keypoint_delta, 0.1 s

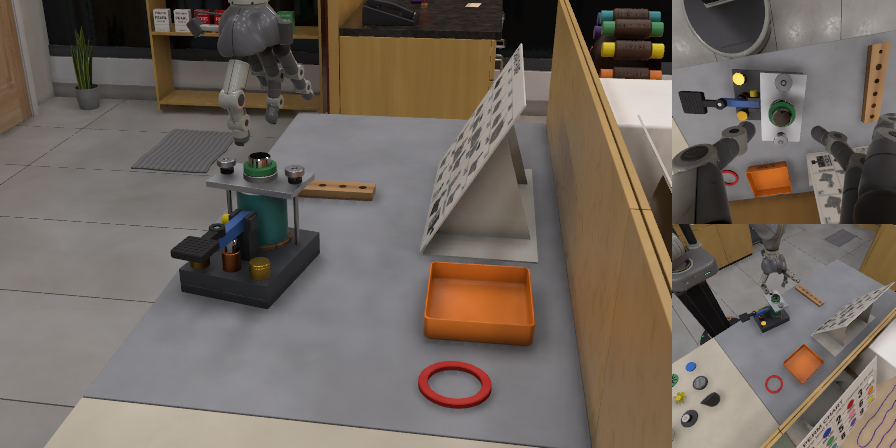R -127 382 1200, 1 100 1, 38 -1 92, 76, tips 0 -51 176, 30 122 160, 0 48 178, -30 122 160. Base. Camera 625, -1 42 91, 100 2 0

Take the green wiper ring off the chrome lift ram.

R501518499501500505498500497t500500500i500504496m500500500r500504496 B500500500
